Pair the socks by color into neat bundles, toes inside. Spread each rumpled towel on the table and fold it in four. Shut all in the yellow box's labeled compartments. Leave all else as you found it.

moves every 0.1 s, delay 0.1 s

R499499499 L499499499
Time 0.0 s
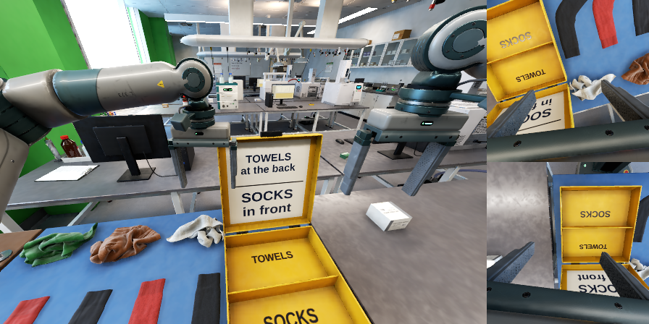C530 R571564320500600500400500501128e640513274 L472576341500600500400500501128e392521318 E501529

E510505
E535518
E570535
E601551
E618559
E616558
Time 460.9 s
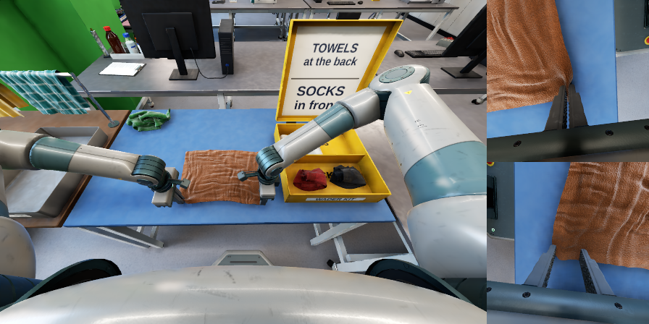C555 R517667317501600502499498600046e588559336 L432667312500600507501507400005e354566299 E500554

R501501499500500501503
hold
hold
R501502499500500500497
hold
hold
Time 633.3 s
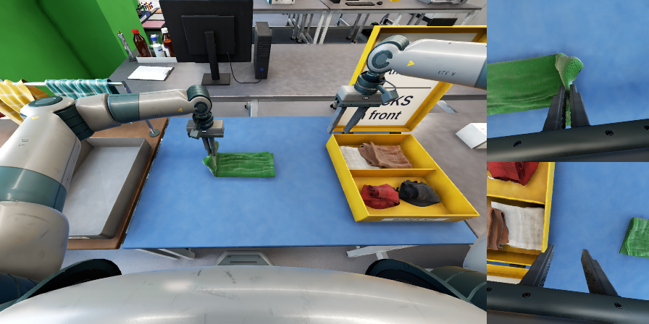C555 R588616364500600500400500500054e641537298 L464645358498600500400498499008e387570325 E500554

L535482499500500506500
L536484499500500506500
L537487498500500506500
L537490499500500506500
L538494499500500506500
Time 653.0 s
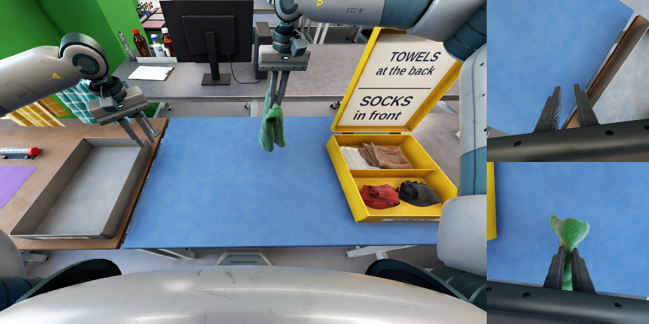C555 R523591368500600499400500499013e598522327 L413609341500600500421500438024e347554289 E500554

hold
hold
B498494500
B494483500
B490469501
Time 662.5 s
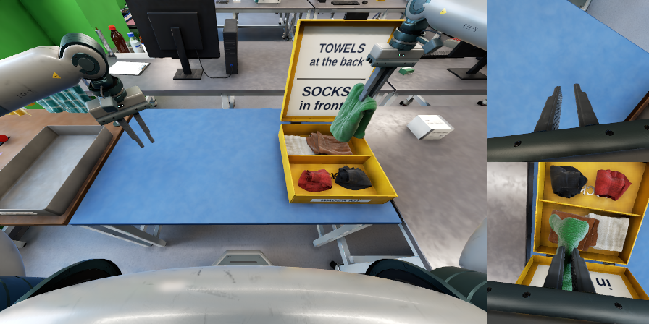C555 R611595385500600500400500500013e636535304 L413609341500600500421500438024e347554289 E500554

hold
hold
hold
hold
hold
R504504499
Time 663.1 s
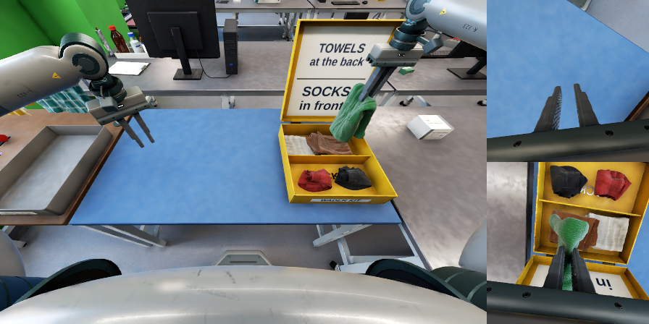C555 R611595385500600500400500500013e636535304 L413609341500600500421500438024e347554289 E500554

R509509499
R512514499
R511515500
R508516500e499504503
R505516500e499505503
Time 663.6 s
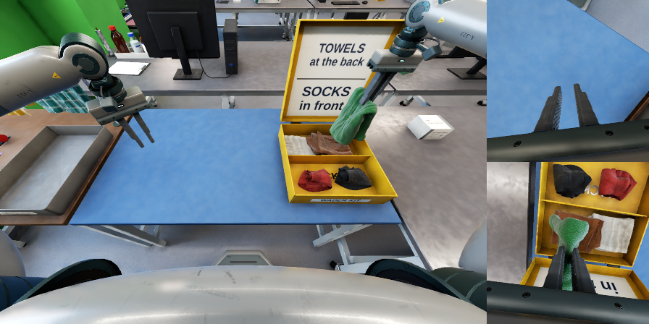C555 R614601386500600500400500500013e637537303 L413609341500600500421500438024e347554289 E500554

R502517499
R499518498
R495519498
R490520499
R485519499
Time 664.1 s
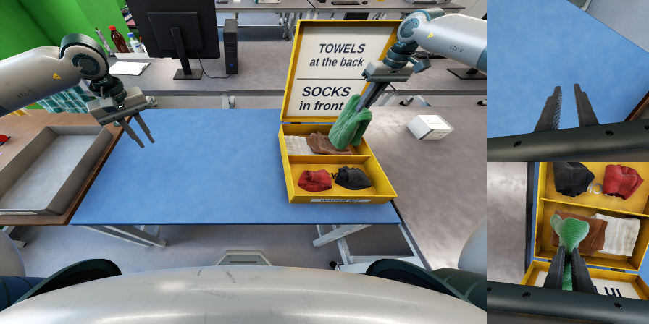C555 R614609386500600500400500500013e637540303 L413609341500600500421500438024e347554289 E500554

R481519499500500501500
R477517499
R475515499
R472514499
R470514499
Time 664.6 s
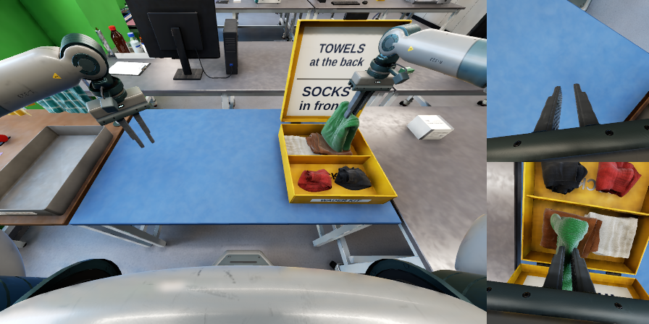C555 R605617386500600500400500500013e635543306 L413609341500600500421500438024e347554289 E500554

R469514499
R469515499
R470517499500500500500e486505515
R470518499e486504514
R470519499
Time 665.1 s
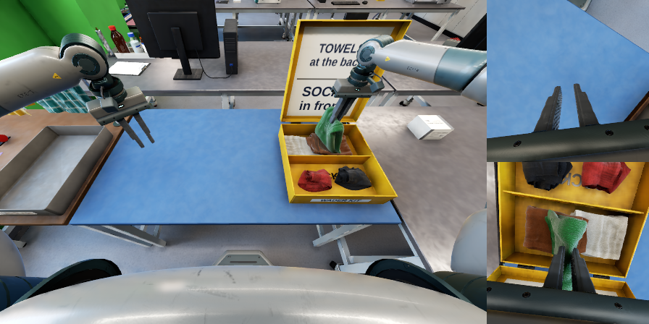C555 R592624386500600500400500500013e631545311 L413609341500600500421500438024e347554289 E500554

R471519499500500500500
R472519499
R473520499500500499500
R474521499
R474521499500500499500
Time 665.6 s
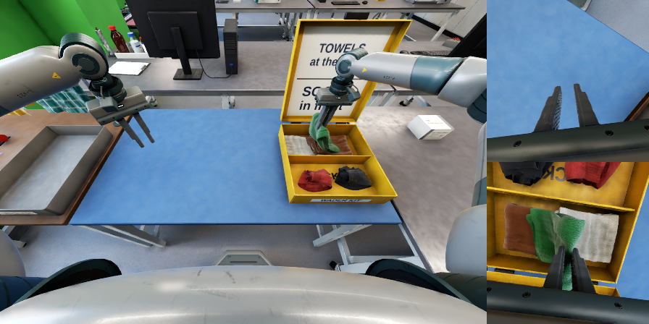C555 R580633386502600500400502500013e625548316 L413609341500600500421500438024e347554289 E500554

R476521499500500499500
R477520499501500498500
R479519499
R480519499
R481518499500500499500
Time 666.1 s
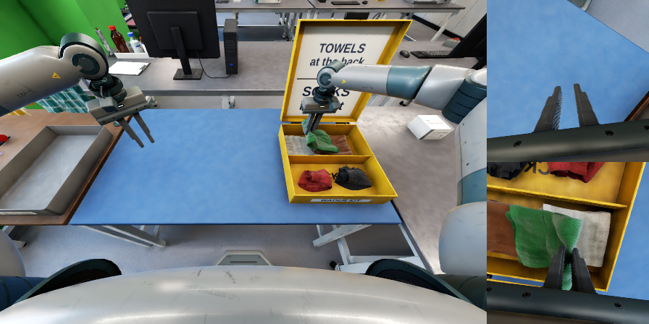C555 R571642386504600500400504500013e620552321 L413609341500600500421500438024e347554289 E500554

R482517499500500498500
R483516499
R484515499500500498500
R485514500500500498500
R487514499
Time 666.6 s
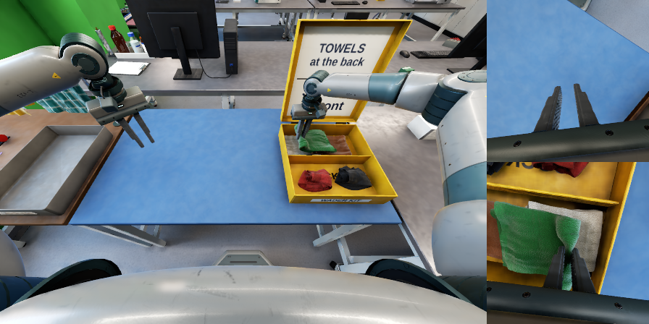C555 R564649386507600500400507500013e613556325 L413609341500600500421500438024e347554289 E500554

R488514499500500498500
R490514499
R490514499501500498500
R491513499
R494509499
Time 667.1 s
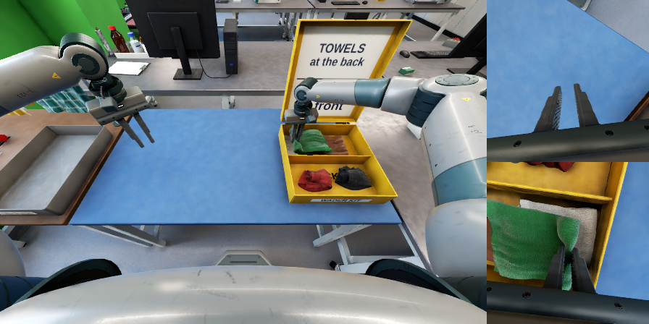C555 R559655386510600500400510500013e608559327 L413609341500600500421500438024e347554289 E500554

R498504499500500499500
hold
hold
R500499499
hold
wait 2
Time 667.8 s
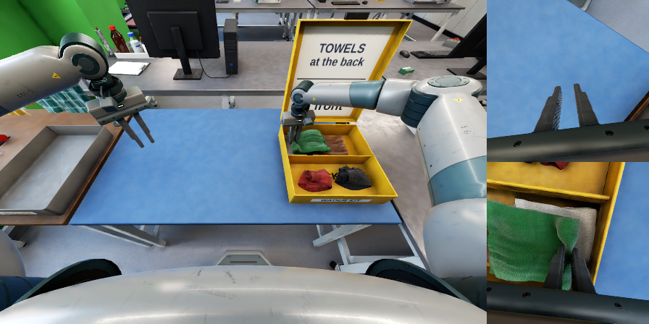C555 R558656386510599500401510500013e607560328 L413609341500600500421500438024e347554289 E500554

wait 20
R500500499500500500515
hold
hold
R501499499
hold
hold
hold
hold
hold
hold
hold
hold
R501499499
R502499499
hold
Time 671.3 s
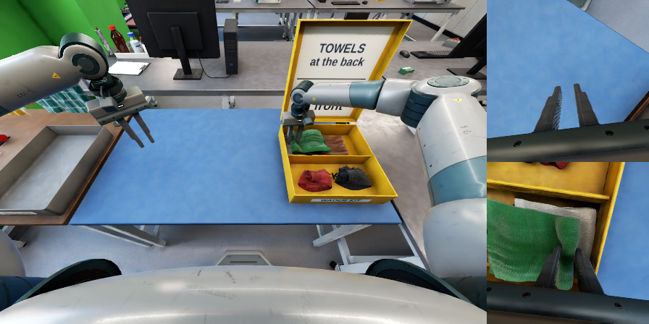C555 R558656386510599500401510500028e607560328 L413609341500600500421500438024e347554289 E500554

hold
hold
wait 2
R499493499
R498485499e497489502
R498475499500502500500e500485500
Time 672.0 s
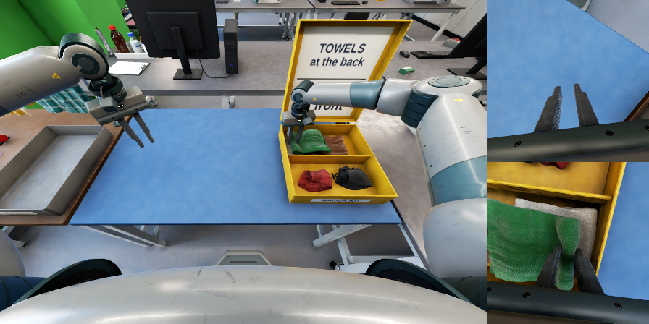C555 R559655386510599500401510500028e608559328 L413609341500600500421500438024e347554289 E500554

R499470498501504501500e503483499
R501466497501507502500
R504467497501509502500
R507469498501509502500
R508475497500508502500
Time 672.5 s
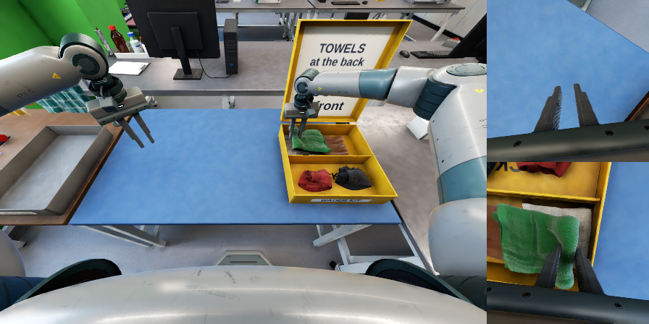C555 R559643386509600500401509508028e611551326 L413609341500600500421500438024e347554289 E500554

R506484498500505502500
R503492499
R501497499
hold
hold
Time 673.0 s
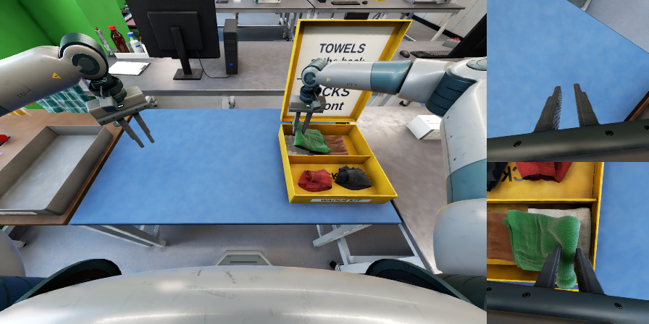C555 R560638385507600500401507514028e613550325 L413609341500600500421500438024e347554289 E500554

hold
hold
R503497498500504500532
R505496498500507501500
R508494498501511501500
R509494498501511501500
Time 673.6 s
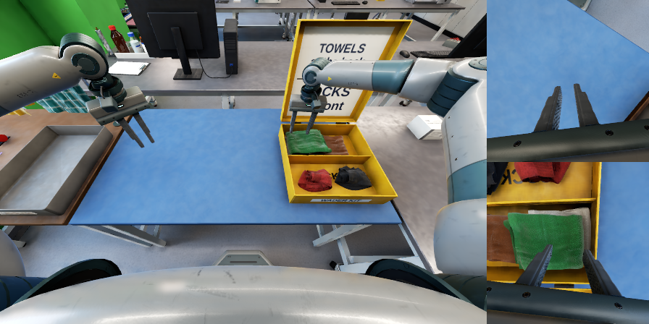C555 R562637385506600500402506520060e614549324 L413609341500600500421500438024e347554289 E500554

R509493498501512501500
R509493498500513501500
R509493498500514501500
R510493498500515501500
R510493497501516501500
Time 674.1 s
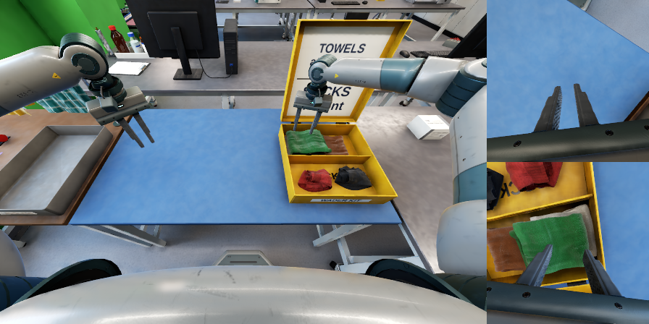C555 R565635385505600499408505539060e617549322 L413609341500600500421500438024e347554289 E500554

R511493497501518502500
R511494497501519502500
R511494498501519502500
R510495498501520502500
R510495498501521502500e506496495
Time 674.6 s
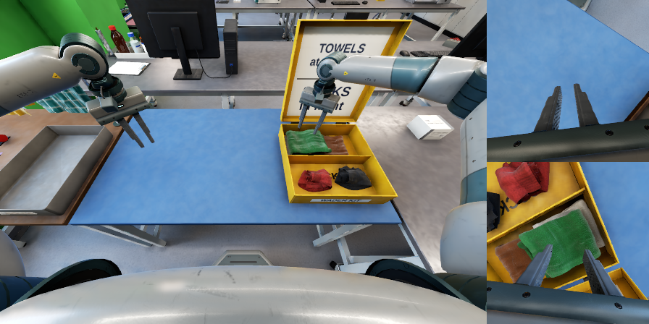C555 R569632384502600500422502562060e621548319 L413609341500600500421500438024e347554289 E500554

R510497498501521502500
R510498499500521501500
R510499499500522501500
R509499499500522500500
R508499499500521500500
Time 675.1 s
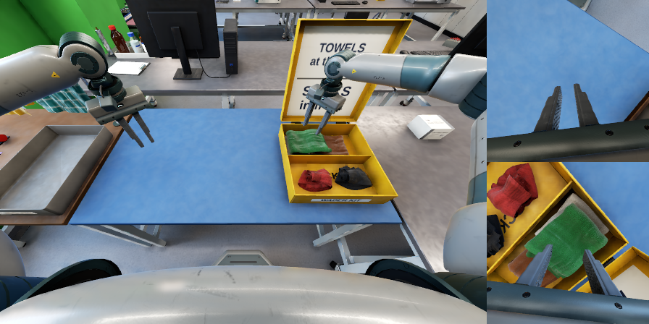C555 R574631384500600500445500583060e624546317 L413609341500600500421500438024e347554289 E500554

R507500499500520500500
R507500499500520500500
R507501499500519500500
R506501499501518500500
R505501499501516500500
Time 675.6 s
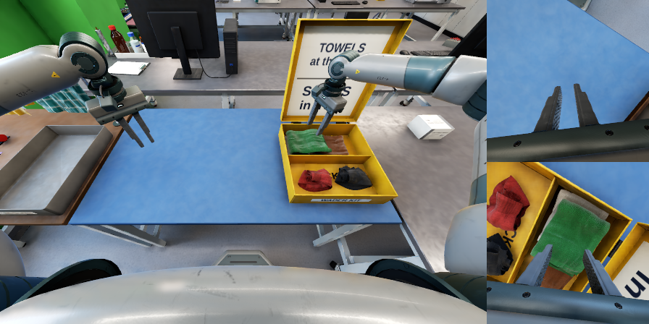C555 R576632384500600500471500596060e625547316 L413609341500600500421500438024e347554289 E500554

R504501499500515500500
R504502498500514500500
R504502499500513500500
R504502499500512500500
R503502499500512500500
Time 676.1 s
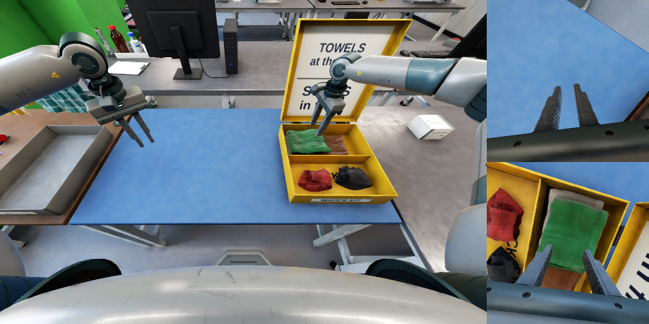C555 R578633384500600500491500600060e626547316 L413609341500600500421500438024e347554289 E500554

R502502499500511500500
hold
R501500499
hold
hold
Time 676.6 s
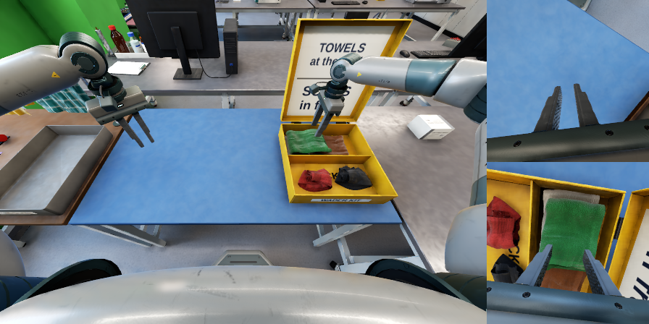C555 R578634384500600500500500600060e626548315 L413609341500600500421500438024e347554289 E500554

R501506499
R501513499
R502521499e496510504
R502526499e495511505
R503528500
R503529499501500500500
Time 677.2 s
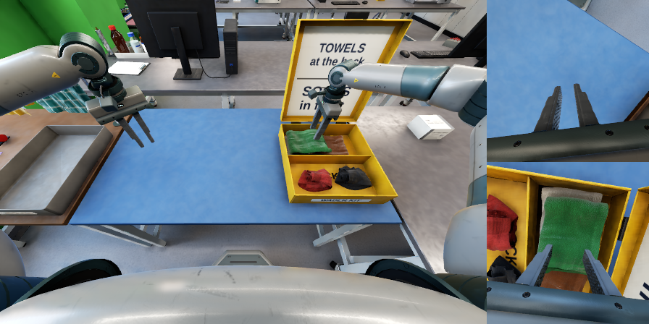C555 R579641384500600500500500600060e625552316 L413609341500600500421500438024e347554289 E500554

R503526499
R502521499
R501513500
hold
hold
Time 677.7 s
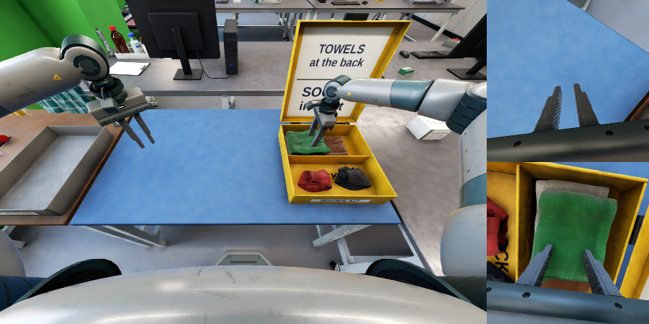C555 R580651384500600500500500600060e625557317 L413610341500600500421500438024e347554289 E500554

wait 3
R500500499
hold
R500501499
hold
R500501499
